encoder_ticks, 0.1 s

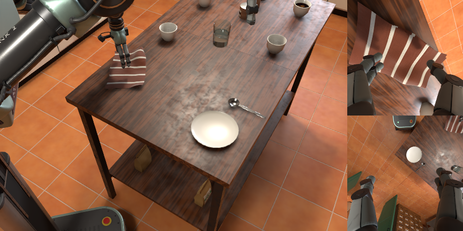R joints 110 -20 6 8 -115 -68, 623 -13 592, 0 0 -100, 0 100 0, 126, tips 0 -75 146, 12 74 147, -12 74 147. L joints -12 51 88 52 -77 -81, 362 520 61, 0 -1 -100, -19 98 -1, 95, tips 0 56 146, 12 -56 147, -12 -55 146. Torso joints 941. Camera 357 -608 951, 13 64 -76, 98 -21 -1
3305,1816,2111,2135,744,1279,126,0,-75,146,12,74,147,-12,74,147,1912,2630,3049,2637,1174,1127,95,0,56,146,12,-56,147,-12,-55,146,941

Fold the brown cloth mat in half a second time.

3305,1816,2110,2135,744,1279,126,0,-75,146,12,74,147,-12,74,147,1926,2621,3033,2628,1170,1016,95,0,56,145,12,-56,146,-12,-56,146,941
